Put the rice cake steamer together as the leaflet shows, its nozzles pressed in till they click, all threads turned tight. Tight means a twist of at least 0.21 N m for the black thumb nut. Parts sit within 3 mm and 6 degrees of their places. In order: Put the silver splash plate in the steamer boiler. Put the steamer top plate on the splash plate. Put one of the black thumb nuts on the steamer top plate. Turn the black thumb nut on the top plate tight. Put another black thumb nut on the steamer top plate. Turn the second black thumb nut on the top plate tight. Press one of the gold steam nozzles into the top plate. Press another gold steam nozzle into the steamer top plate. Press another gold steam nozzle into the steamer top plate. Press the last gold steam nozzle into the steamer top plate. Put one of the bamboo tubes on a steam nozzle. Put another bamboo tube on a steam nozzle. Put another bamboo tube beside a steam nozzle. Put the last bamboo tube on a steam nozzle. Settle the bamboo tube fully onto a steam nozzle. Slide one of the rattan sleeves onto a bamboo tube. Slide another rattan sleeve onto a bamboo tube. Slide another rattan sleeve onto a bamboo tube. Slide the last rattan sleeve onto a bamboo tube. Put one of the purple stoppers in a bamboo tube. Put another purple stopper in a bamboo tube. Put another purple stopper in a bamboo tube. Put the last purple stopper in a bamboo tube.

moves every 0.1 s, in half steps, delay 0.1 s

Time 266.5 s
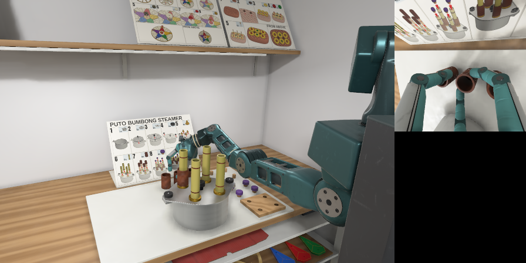C517 R477624517458591503590542493043t500473652i527515653m473515653e544587454

R512438485500498500500i496498499
R519414476500496500500m504498499
R524404468500494500500
R526400465498492498500i495497499m505497499
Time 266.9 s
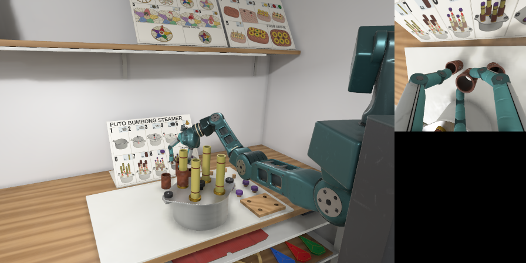C517 R479609513458591503590542495043t500471653i526515653m474515653e545589454

R526398463498492498500
R526396463500492500500
R529402459500492500500i495497498
R533404453498490500500i494497498m506497498
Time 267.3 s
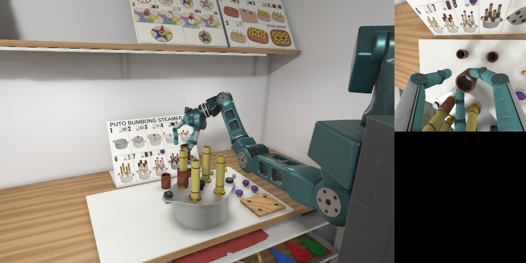C517 R485587504458591501591542500043t500471653i526515653m474515653e546583455

R538408450498490500500
R540414446498488500500
R543426438498488500500m506496498
R548440433498486500500i494496498
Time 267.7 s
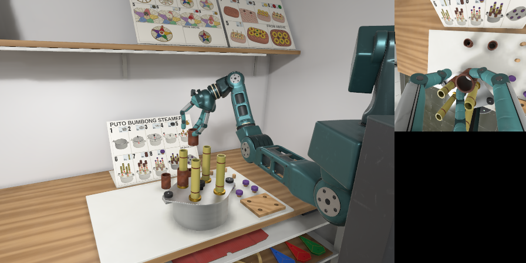C517 R494568493458591497590542507042t500471653i526515653m474515653e548575457

R550462431500486500500
R545482437500488500500m507496497
R531500457498490500500i493496497
R517508478m508496497
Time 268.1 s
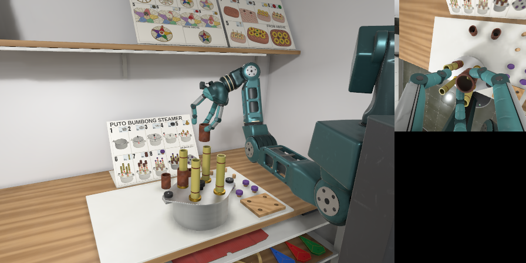C517 R503560479458591494589542515042t500471653i526515653m474515653e552575458

R505508490
R500504498i492496497
hold
Rm508495497
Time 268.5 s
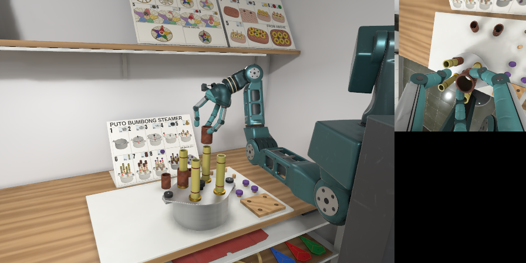C517 R505562477459591493589542516042t500471653i526515653m474515653e553577459

Ri492495497
hold
Rm509495497
Ri491495497
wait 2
R502502500m510494497
R504506498
R502510498i490494497
R500512500m510494496
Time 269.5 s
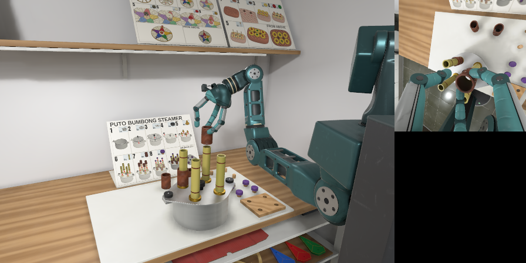C517 R505562477459591492589542516042t500471653i526515653m475515653e553578459

R500514500
R500516500
R500520500
R500526500i489494496
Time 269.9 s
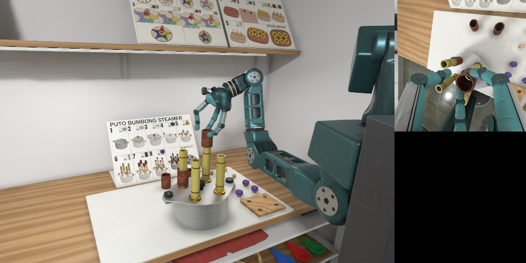C517 R505565477459591492589542516042t500471653i526515653m475515653e553581458

R500542500
R500560502m510494496
R500576502i488493496
R500584502
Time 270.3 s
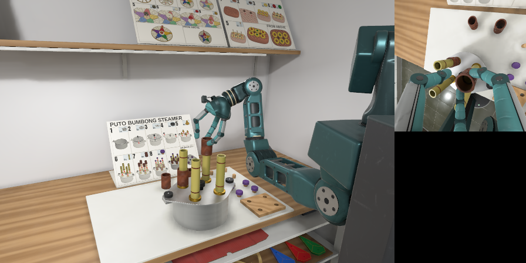C517 R505575477458591493589542516042t500471653i526515653m475515653e554589457

R500582500
R502574500
R502556500i488493495
R500540500m511494496
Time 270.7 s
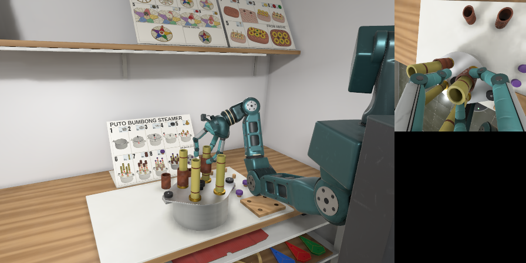C517 R505592477458591492589542516041t500471653i525515653m475515653e555605453

R500524500
R500514500
Ri488493495m511493495
hold
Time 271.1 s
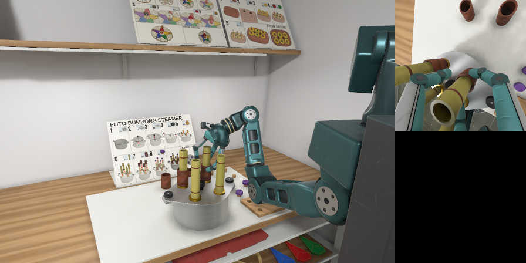C517 R505598477458591493589542516041t500471653i525514653m475515653e556609451

hold
Rt500494500i493496496m506496496
Rt500489500i499499497m501499497
Ri501500497m500500497
Ri502501498m499501498
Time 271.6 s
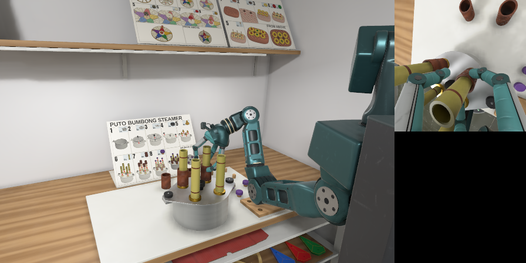C517 R505599477459591493589542516046t500466653i525515651m474515651e556610451

Ri503502500m498501500
Ri504502501m497502501
R500492500i505503502m496503502
R500476500i505503502m495503502
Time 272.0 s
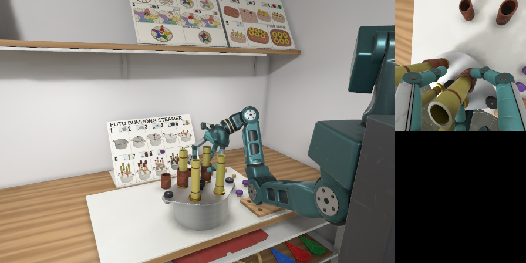C517 R505599477459591492589542516053t500461653i529516650m472516650e556610451

R500452500
R500428500
R498410500
R498404500
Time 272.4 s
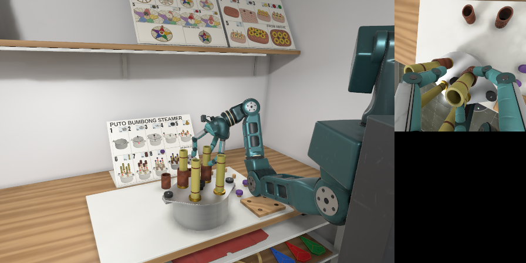C517 R505589477459591492589542516060t500461653i533519652m467519652e555602454

R487414507500502502500
R470434517499506506500
R455468529499510510500
R443508540499512512500
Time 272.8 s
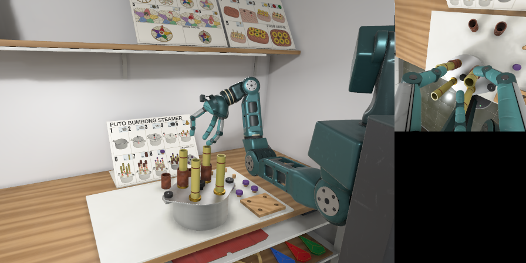C517 R502571479457590493589544514061t500461653i533519652m467519652e552585457

R438540548501510510500
R438560550501508508500
R442570548501508508500
R447576546501508508500
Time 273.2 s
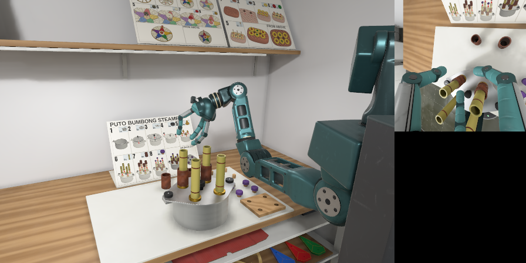C517 R489577489450587495586550508061t500461653i533519652m467519652e548588455

R453580545501506506500
R455582545499506506500
R453582545499506506500
R455584543502504504500
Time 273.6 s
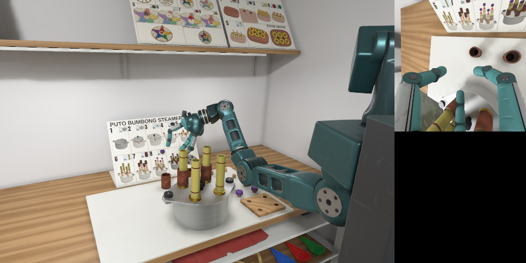C517 R478594499446584497584554503061t500461653i533519652m467519652e545594453

R459580540502504504500
R462574536502504504500
R473562527502504504500
R486544517
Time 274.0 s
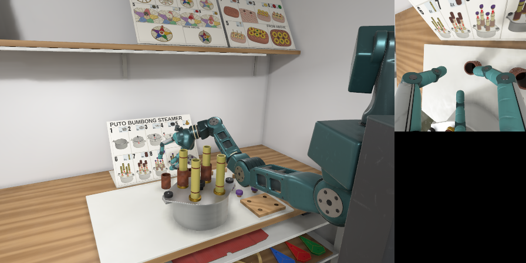C517 R469611507444583498583556501061t500461653i533519652m467519652e543593452

R493524507
R498508502
hold
hold
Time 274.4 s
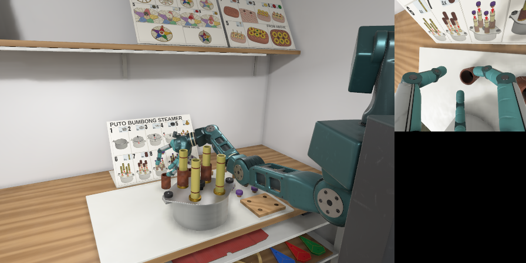C517 R466617509443582499582557501061t500461653i533519652m467519652e542592452

hold
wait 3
R498506502
R494514501
R490524499
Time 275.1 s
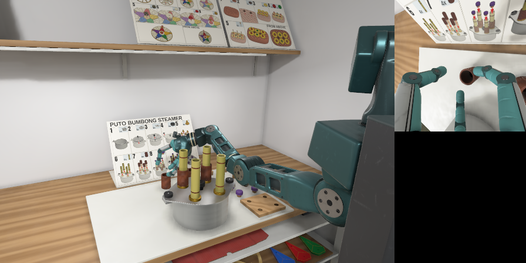C517 R466618510443582499582557500061t500461653i533519652m467519652e542592452

R488530499
R490528501
R492520501
hold
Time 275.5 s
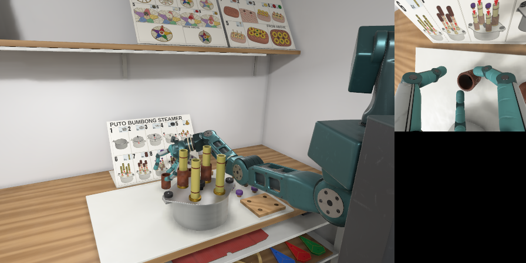C517 R464623510443582499582557500061t500461653i533519652m467519652e541592452

hold
hold
hold
Rt500506500i496497500m504498500
Rt500511500i491495500m509495500
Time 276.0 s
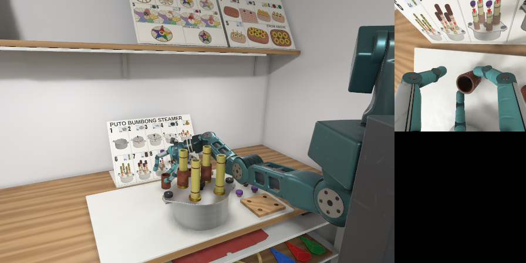C517 R464624510443582499582557500061t500461653i533519652m467519652e541591452

Rt500507498i492495498m508495498
Rt500501500i499500500m501500500
Rt500502500i501500500m499500500
Rt500510497i488493496m512493496
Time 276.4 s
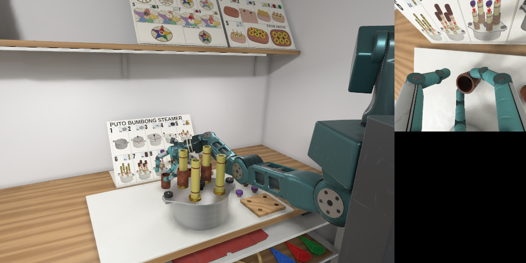C517 R464624510443582499582557500047t500468652i528516652m472516652e541591452

Rt500521492i475485488m525485488
Rt500525488i467481481m533481481
Rt500515493i472484484m528484484
Rt500484508i500500502m500500502
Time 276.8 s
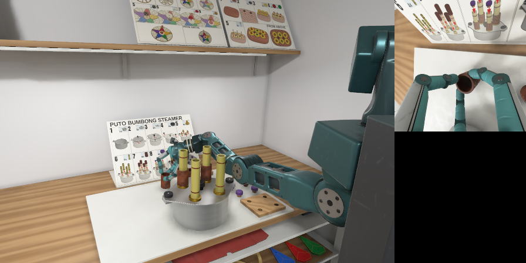C517 R464624510443582499582557500027t500491643i525514651m476514651e541591452

hold
Rt500482508
hold
hold
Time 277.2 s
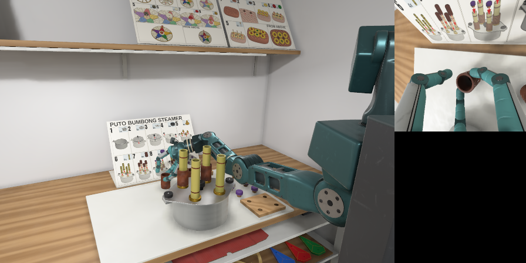C517 R464624510443582499582557501043t500472652i527515653m474515653e541591452

Ri497498499
R500502500m503498499
Ri496498499
hold
Rm504498499
R500502500i496498499
Ri496497498
Rm504497498
R500492500i495497498e500494500
R500478500m505497498e500478500
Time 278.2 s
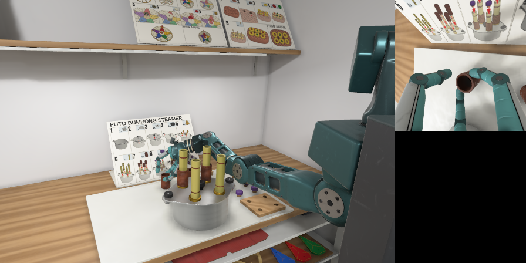C517 R464624510443582499582557500042t500472652i526515653m474515653e541591452

R500460500e500462500
R500448500i494497498e500454500
R500446500e500456500
R500456500m506497498e500462500
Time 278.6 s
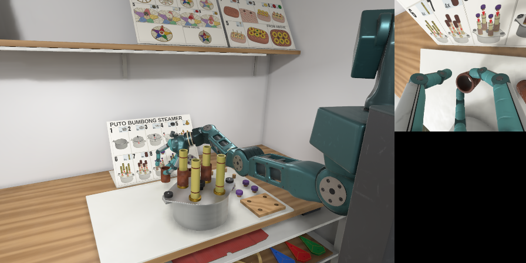C517 R464615510443582499582557500042t500472652i526515653m474515653e541584452

R500462500e500464500
R500464500i494496498m506496498e500464500
R500464500e500464500
R500466500i493496498m507496498e500464500
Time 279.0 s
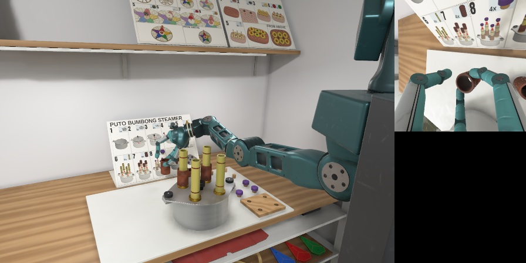C517 R464607510443582499582557500042t500472652i526515653m474515653e541575452

R500476500e500466500
R500490500e500480498
Rm507496498
hold
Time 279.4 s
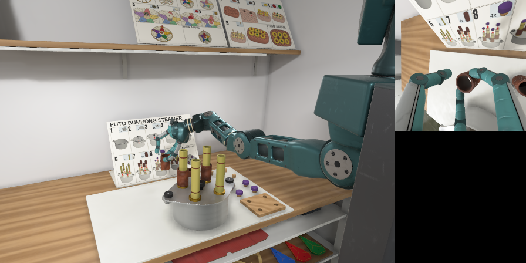C517 R464603510443582499582557500042t500472652i526515653m474515653e541569452

Ri492496498m508496498
hold
R500496502502500500500
R501494506508498501500m508495497
R501488510514496502500i492495497
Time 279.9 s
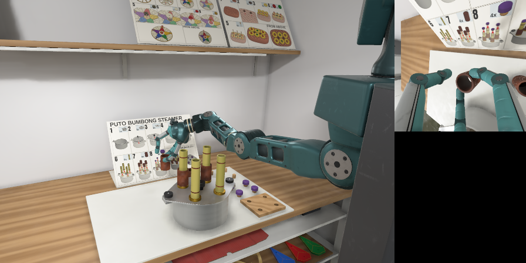C517 R464602510443582500582557501041t500472652i526515653m474515653e541569452

R502482516522494502500
R504474523530492503500i491495497
R503472526536492504500m509495497
R503470528538492502500
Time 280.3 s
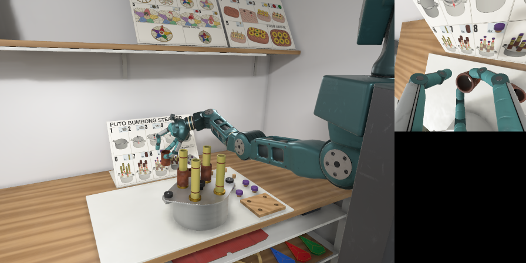C517 R464599514442580510581557514041t500472652i526515653m475515653e542570452

R503468526538492502500m509495496
R503464526538490504500
R503464525536490504500
R504460523536492502500i490494496
